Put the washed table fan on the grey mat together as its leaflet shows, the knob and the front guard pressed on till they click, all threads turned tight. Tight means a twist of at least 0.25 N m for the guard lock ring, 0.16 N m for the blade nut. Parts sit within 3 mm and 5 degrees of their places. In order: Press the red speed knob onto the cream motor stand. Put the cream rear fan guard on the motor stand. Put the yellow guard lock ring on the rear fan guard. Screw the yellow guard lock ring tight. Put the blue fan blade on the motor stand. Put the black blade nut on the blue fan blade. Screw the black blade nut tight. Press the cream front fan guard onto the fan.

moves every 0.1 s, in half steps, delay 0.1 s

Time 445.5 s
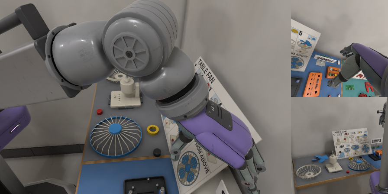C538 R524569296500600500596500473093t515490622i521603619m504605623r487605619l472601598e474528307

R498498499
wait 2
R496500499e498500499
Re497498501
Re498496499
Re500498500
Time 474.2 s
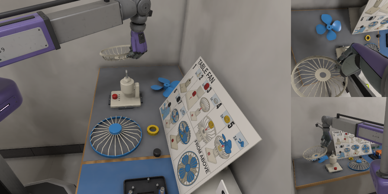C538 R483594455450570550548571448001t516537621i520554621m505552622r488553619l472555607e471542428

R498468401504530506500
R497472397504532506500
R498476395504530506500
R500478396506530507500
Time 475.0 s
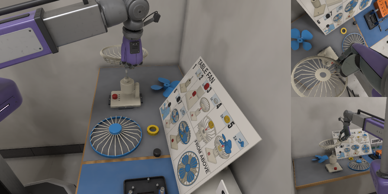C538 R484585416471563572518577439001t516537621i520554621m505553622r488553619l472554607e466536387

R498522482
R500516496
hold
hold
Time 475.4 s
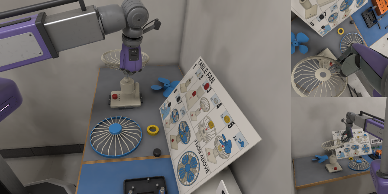C538 R484589414472563573516578439001t516537621i520554621m505553622r488553619l472554607e466539385

hold
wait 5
R496498499
hold
hold
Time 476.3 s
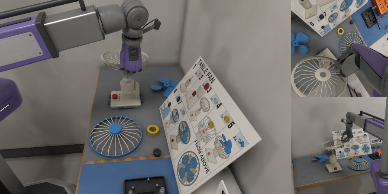C538 R484589414472563572516577439001t516537621i520554621m505553622r488553619l472554607e466539385

hold
R498506499508500496500
R496516499515500495500
R497524497517502494500
R497530497515502495500
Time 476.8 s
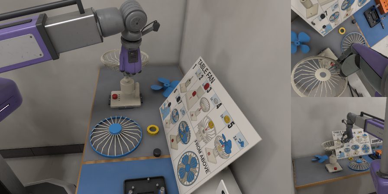C538 R483591414474559576518581444001t516537621i520554621m505553622r488553619l472554607e464543382

R496534499510500495500
R498536499505500498500
R499534497
R499532497
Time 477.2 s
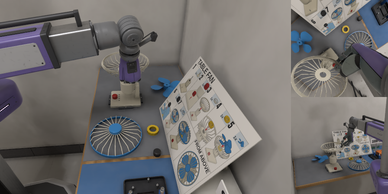C538 R483599414476555580520584449001t516537621i520554621m505553622r488553619l472554607e462551380

R499530497
R499526497
R499514497
hold
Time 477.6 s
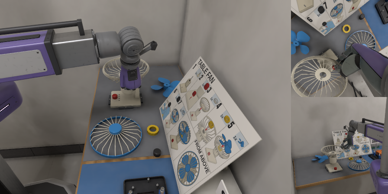C538 R483605414475555580520584449002t516537621i520554621m505553622r488553619l472554607e462555380

hold
hold
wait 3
R498506499
R498512499
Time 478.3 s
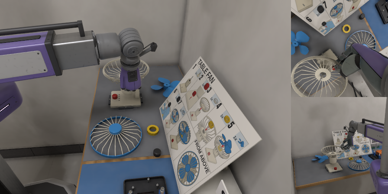C538 R483605414476555580520584449001t516537621i520554621m505553622r488553619l472554607e462556380

R499516497
R499514497
R499514497
R498516499
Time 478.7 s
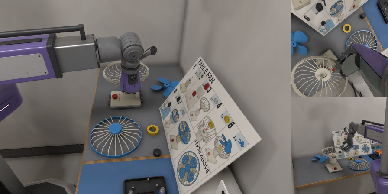C538 R483609414476555580520584449001t516537621i520554621m505553622r488553619l472554607e462559380

R498516499
R499514497
R499508497
hold
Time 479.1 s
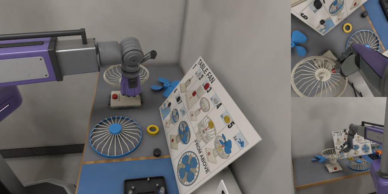C538 R483613414476555580520584449001t516537621i520554621m505553622r488553619l472554607e462561380

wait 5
Rt500509497i500495499m500499500
Rt500501500i500499500m500499500r500499500
Rt500499500i500501500m500501500r500501500l500501500
hold
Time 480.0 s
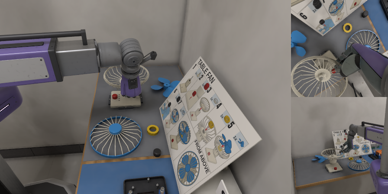C538 R483613414476555580520584449003t515536622i521555621m505553622r488553619l472554607e462562380

Rt500500499i500501500m500502500r500502500l500502500
Rt500500499i500501500m500502500r500502500l500502500
Rt500496499i500505501m500506500r500506500l500505501
R499494497t500491500i500512501m500511500r500511500l500511501
R501472492494498498500t499488500i500514501m500513500r500508500l500510500
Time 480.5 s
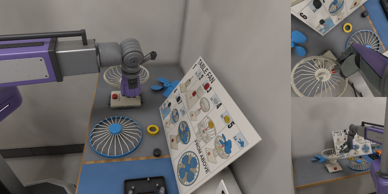C538 R483613414476555580520584449011t516532621i521559622m505558622r488558619l472559608e462561380

R504450484485496494500t499491501i500511501m500512501r500512500l500509500
R509440476477494492500t500496501l501508500
R515444471472492490500l500507500
R519466471470490489500t500501500m499501500
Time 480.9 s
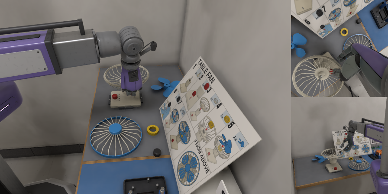C538 R485603410476565572525576440035t515522622i521572623m505571623r488571619l473571608e463550383

R522490470468488488500
R524514468468488488500
R524530468469490486500
R526546469469490485500
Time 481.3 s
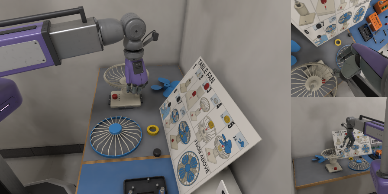C538 R490602404476580555535560428034t515523622i521572624m504572623r488572619l472574608e464548386

R527556467468490484500
R527560467468490484500
R526558469468490482500
R526560469468490482500
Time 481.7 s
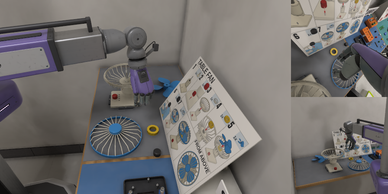C538 R496614397482592534546538420034t515523622i521572624m504572623r488572619l472574608e465557391

R527562467470490483500
R526560469473490481500
R523554472473490481500
R516544478478492485500
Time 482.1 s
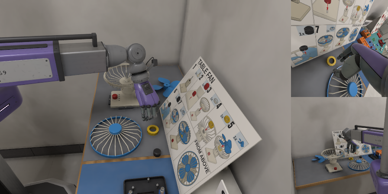C538 R502627389492599512555515418034t515523622i521572624m504572623r488572619l472574608e464571394

R512530485486494491500
R505516491494498493500
R500504496497500497500
hold
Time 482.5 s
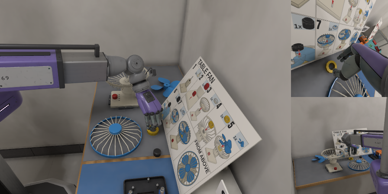C538 R505634386500600501559501420034t515523622i521572624m504572623r488572619l472574608e463579396

hold
hold
Rt500496501i501505500m500502500r500499500
Rt500487502i502515499m501510501r500491497l501497500
Rt500476501i502524497m502522501r501474485l504479496
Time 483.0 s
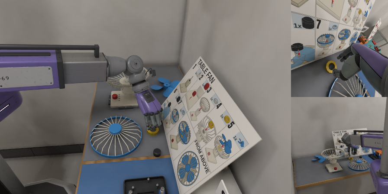C538 R505634386500600500560500420044t515518623i521579623m504575623r488570619l473573608e463579396

Rt500473499i502524496m502528500r503464469l508465481
Rt500480498i502516496m502522498r503474468l508468470
Rr502487479l505481469
Rm500504499l502494485
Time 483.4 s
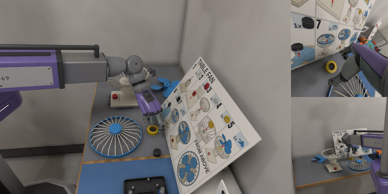C538 R505634386500600500560500420093t515492622i524602620m506603623r491535587l480537585e463579396

Ri500501500m500501500r500499497l502498494
R499502497t500502500i500499500m500497500r500498495l501499496
R501516498t500505500i500495501m500493500
R500530500t500508500i500492502m500490500l501500497
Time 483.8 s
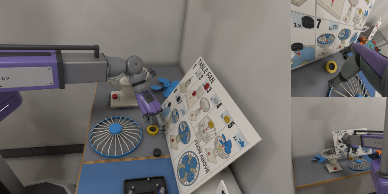C538 R506636385500600500560500420093t515493622i524601620m506601623r491531580l481532572e463581396

R500534500t500510500i500492503m500490501
R498532499t500511500i500492502m500494500r500500499
R499528497t500505500i500492502m500495500
R498522499t500503500m500495500
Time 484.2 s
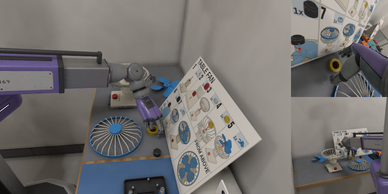C538 R506643386500600500560500420072t515504622i524591622m506592623r491531579l482532570e464587396

R498512499t500502500
Rt500499500m500499500
R499498497t500506500i499496500m500497500r500500498l501500499
Rt500501500i499500500m501500500r500500499l501500500
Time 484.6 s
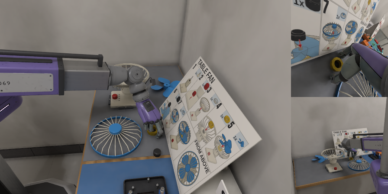C538 R506645386500600500560500420067t515506622i524587623m506588623r491531578l482532570e464589396

Rt500505500i499500500m500497500r500500499
Rt500499500i500502500m500501500l500500501
hold
Ri501501500
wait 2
Rt500504500i500499500m500496500
Rt500508500i500496500m500493500
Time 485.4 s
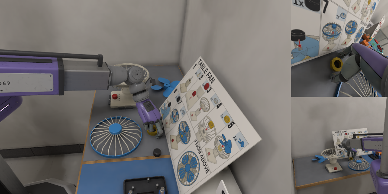C538 R506645386500600500560500420066t515507622i524588623m506588623r491531578l481532570e464588396

Rt500510500i500493500m500490500
Rt500509500i500491500m500490500
Rt500506500i500490500m500493500
Rt500504500i500490500m500494500
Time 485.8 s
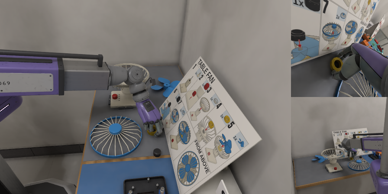C538 R506645386500600500560500420043t515518622i524577623m506576623r491531578l481532570e464588396

Rt500492500i500496500m500499500
Rt500498499m500498499
Rt501507498i499497499m500495498r500499497l501500498
Rt501515497i499491499m500491498r500499496l502499496
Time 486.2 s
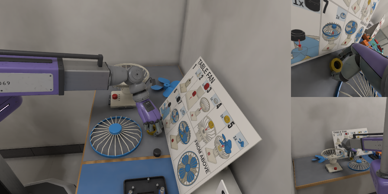C538 R506645386500600500560500420044t515515622i524573623m506574623r491531578l481532570e464588396

Rt501514497r500499496
Rt500514498i499490499m500491498r500499496l502500496
Rr500499496l502500496
Rt501515497r500499496l501500496
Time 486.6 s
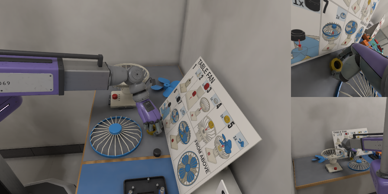C538 R506645386500600500560500420040t515516622i523571623m507571623r491530573l483531564e464588396

Rm499492498r500499496l501499496
Rr500499496l500499496
Rr500499496
R498484499500498500500r500499496l500500498
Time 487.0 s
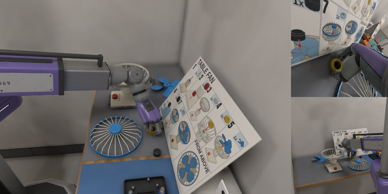C538 R506645386500600500560500420040t515516622i523571623m506571623r492528568l483530559e464588396

R498458499500492500500r500500496l501501498
R497430501500486500500
R493410506500482500500
R488400515500478500500r500500497
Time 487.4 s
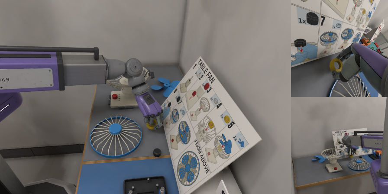C538 R506634386500600500565500424040t515516622i523571623m506571623r492528566l484531557e462582395

R484398526500474500500
R477406539500470500500
R470414553501466498500
R463424565501464498500
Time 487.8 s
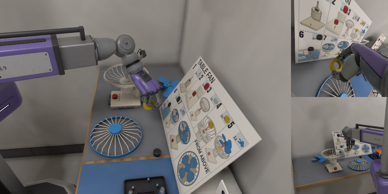C538 R501611395500600500581500442040t515516622i523571623m506571623r492528565l484531556e453561397

R458438574502464501500
R453454581502464501500
R451466586500464500500
R450472588500466500500
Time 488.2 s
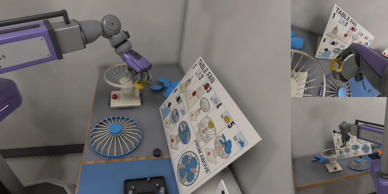C538 R492601412501600499594499465040t515516622i523571623m506571623r492528565l484531556e443552405

R449476592502466501500
R449478592502464501500
R449482592502464501500
R458510574502472501500
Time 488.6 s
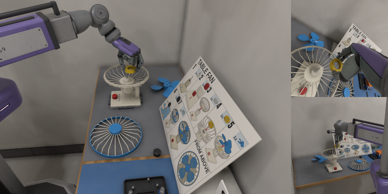C538 R481596432501600499599499490040t515516622i523571623m506571623r492528565l484531556e433548415

R473552545502482501500
R489572519
R496562505
R498536499502498501500
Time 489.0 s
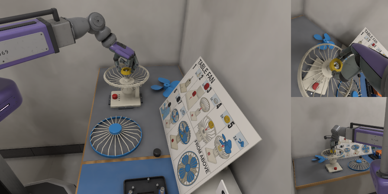C538 R478608438500600500600500498040t515516622i523571623m506571623r492528565l484531556e431558418

R499514497
hold
hold
Rt500516497i500492499r500501498l500500501
hold
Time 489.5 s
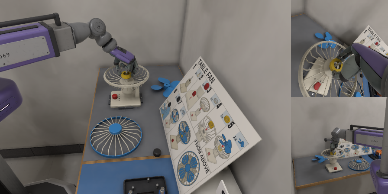C538 R478610438500600500600500499040t515516622i523571623m506571623r492528565l484531556e431560418

hold
hold
R498500499
R500504500
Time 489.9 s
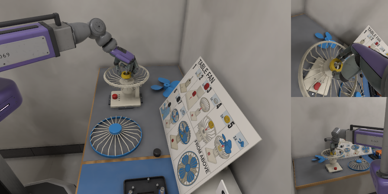C538 R477610438500600500600500499040t514517622i524571623m506571623r492529564l483531556e431560418

R501504498
R501504498
R499504497
R499508497
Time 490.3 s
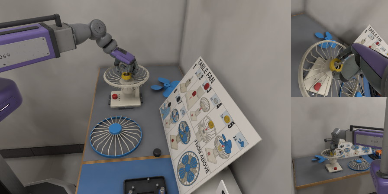C538 R478612438500600500600500499040t514517622i524571623m506571623r492529564l483531556e431561418

R501508498
R500510500
R498510499
R499510497
